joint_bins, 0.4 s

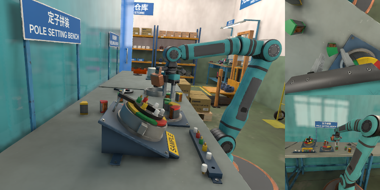R joints -29 -23 123 0 80 -30, 375 178 81, 0 0 -100, -86 51 0, 51. Base. Camera 139 1194 321, 35 -91 -23, -93 -37 6

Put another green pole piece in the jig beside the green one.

128 129 135 128 120 128 117 128 128 128
